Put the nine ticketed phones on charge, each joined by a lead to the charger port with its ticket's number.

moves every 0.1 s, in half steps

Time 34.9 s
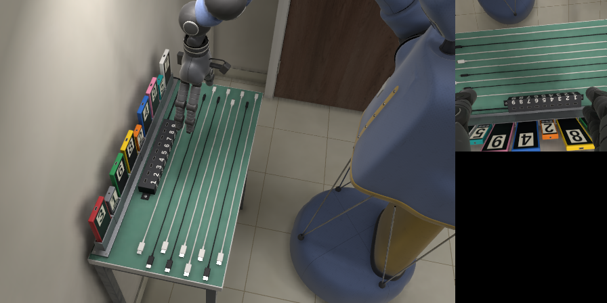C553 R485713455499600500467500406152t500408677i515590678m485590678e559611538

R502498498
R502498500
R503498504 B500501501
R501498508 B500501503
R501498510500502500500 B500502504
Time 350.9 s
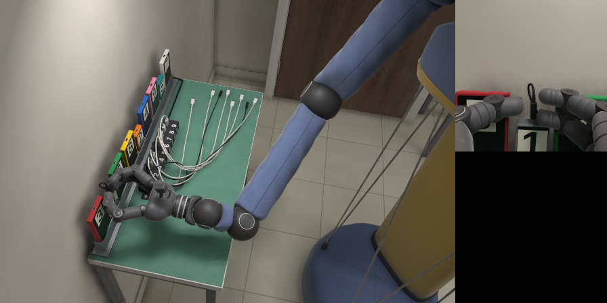C553 R431736397402489519519502598017t500480658i515519660m485519660e575720467

R500490502t500501500i500499499m500501500
R500482502500500500500t500503499i500498499m500499500
R499476504499500490500i500498499
R499476506497500480500m500499500e493496525
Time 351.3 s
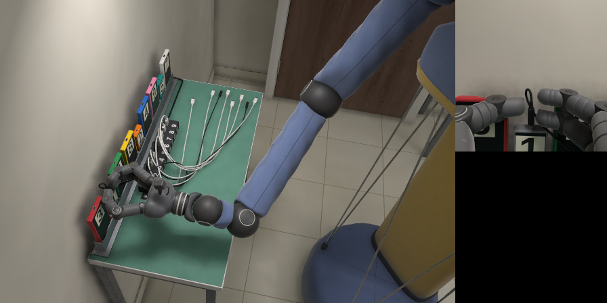C553 R430733397402494519519502598012t500482657i515517659m485517659e575720468

R499472506497500474500t500502500i500498500m500499500
R497474506499500474500
R499482504500498484500
Rt500498501i500501501m500501502
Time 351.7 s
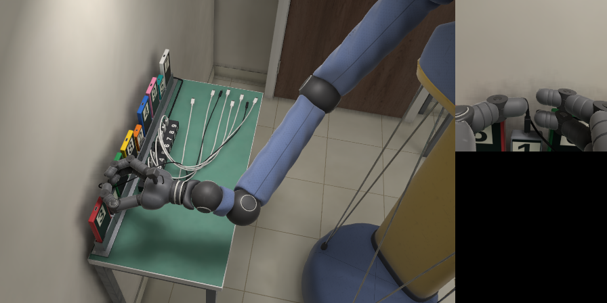C553 R430730398402509518519500598009t500484658i515516659m485515658e575720472

Rt500498501m500502503
R500496500500500500500t500503501i500497501m500499503
R500496500t500505500i500495500m500497501
Rt500505500i500495500m500496501
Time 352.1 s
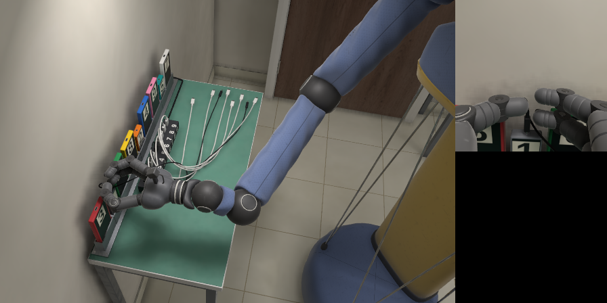C553 R430730398402509519519500598004t500486658i515513660m485513659e575720472

Rt500504500i500495500m500496501
Rt500504500i500495500m500496501
Rt500504500i500495500m500496501
Rt500504500i500495500m500496500
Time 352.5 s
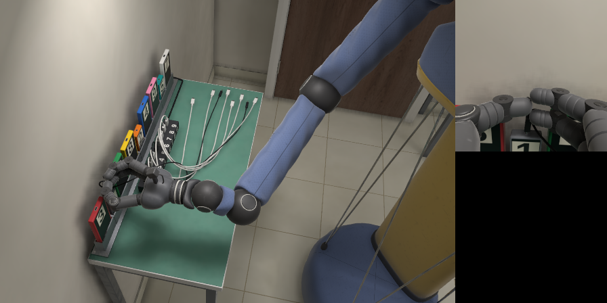C553 R430730399402509519519500598000t500490659i515507660m485508660e575720472

R500500498t500504500i500495500m500501500
R500504498t500505500m500501500
R500508500t500501499i500499499m500499499
R500510500t500502498i500497498m500496499
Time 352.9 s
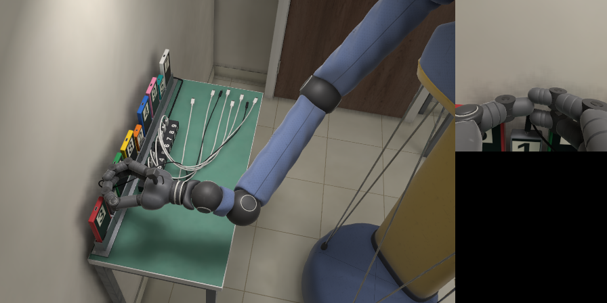C553 R430730398402509519519500598000t500492659i515505661m485509660e575720472

R500514500t500503497m500495499
R500516500
R500518498
R500516498
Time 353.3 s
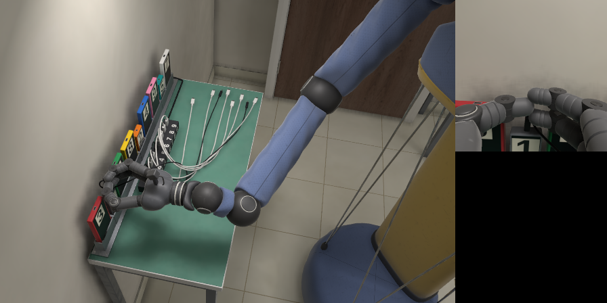C553 R430731399402509519519500598000t500492659i515505660m485508660e575720472

hold
hold
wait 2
R500512498
R500506500
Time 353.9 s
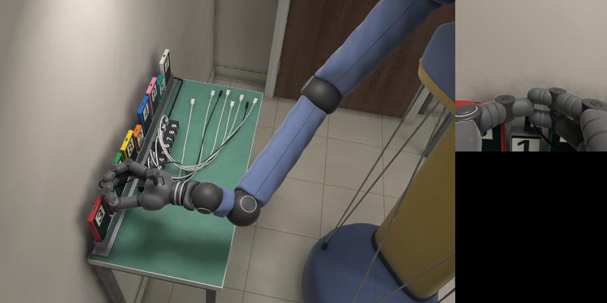C553 R430731399402509519519500598000t500492659i515505660m485508660e575720471

R500498500t500499499i500501499m500500499
R500494498t500492500i500509500m500507500e493496507
R500492498t500488500i500514500m500511500
Rt500489500m500511501
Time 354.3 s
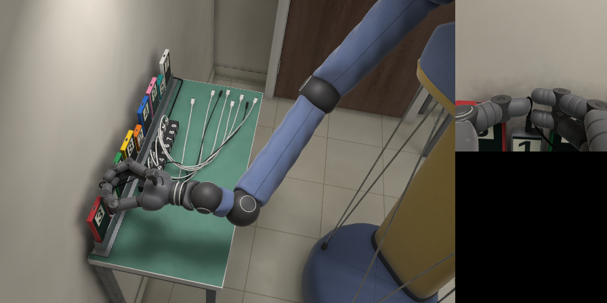C553 R430731398402509519519500598004t500485659i515512660m485511658e574720472

Rt500493500i500507500m500510502
Rm500509503
Rt500499500m500508503
hold
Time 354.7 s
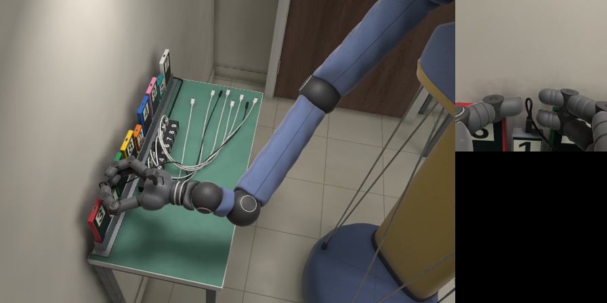C553 R430731398402509519519500598018t500479658i515519660m485519659e574720472

R502498502t500501500m500506503
R510494501m500506503
R520492499
R526490497
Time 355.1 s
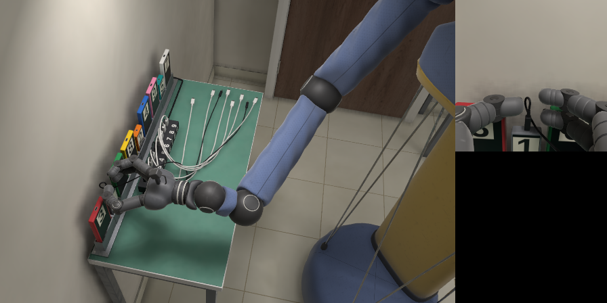C553 R432730398402509518519500598020t500479658i515519660m485524661e576720473

R531490494502496498500m500498500
R550488493502482486500m500496499
R566486499505468475500m500496499e520490622
R570482527510462470500m500497499e529480656
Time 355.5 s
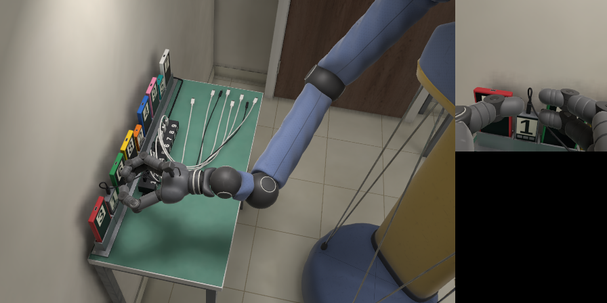C553 R443728397402521504504496600018t500479658i515519660m485521661e580720485

R564482556514462472500e553480658
R553484582519466475500e581484643
R547484597519468479500e598484628
R542484601520470481500e602480614
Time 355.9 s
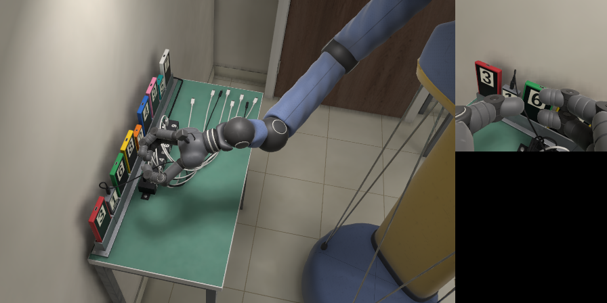C553 R454726414409538486479485597017t500479658i515519660m485519660e595717513

R540486604520472483500e589470611
R539486600520472483500e549442629
R538486602520472483500e512412654
R535486598518474484500e488392657
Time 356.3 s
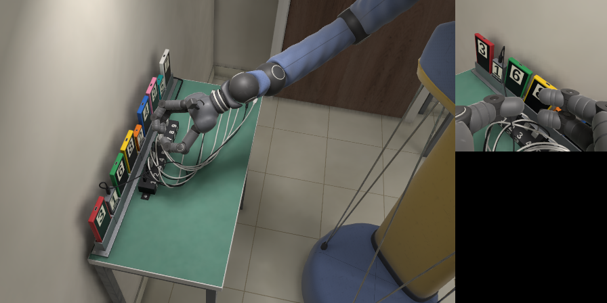C553 R462724434417551476459475588017t500479658i515519660m485519660e607707538

R533494599520474481500e473380649
R531504599521472479500e459370636
R527516599523470477500e450364624
R524528604525468475500e440356609
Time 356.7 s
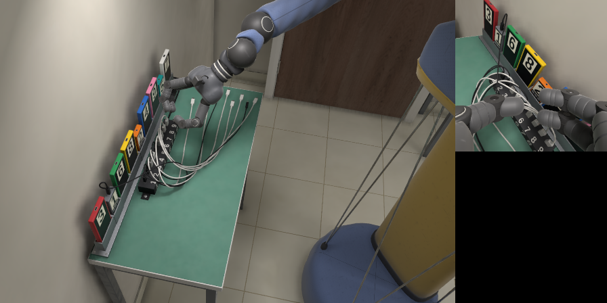C553 R468726454430565470440469574017t500479658i515519660m485519660e602683565

R520538608529468472500
R517544615530466470500
R518546619532464468500
R518546621532466468500
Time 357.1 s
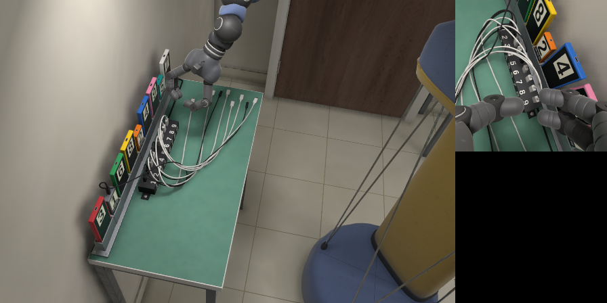C553 R472736478452583472419470550017t500479658i515519660m485519660e590656581

R520548620532466470500t500502500i500499500m500498500
R516546607530470468500t500501499m500498499
R511542587528480468500t500501500m500498500e434472487
R507540572526486468500i500499500m500499500e438504472
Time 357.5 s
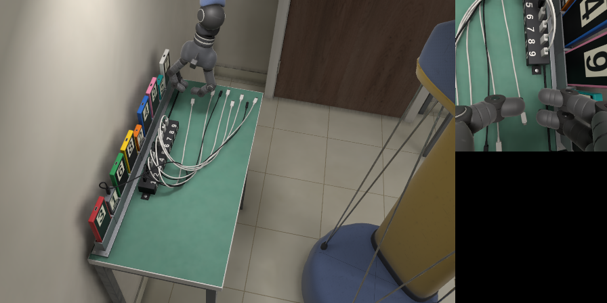C553 R476747499475595483406481529015t500481658i515518660m485518660e578641584

R508540561524490471500e443524463
R505534556523490473500e446532459
R506530548519492475500e447522463
R505524540515494480500e447506469
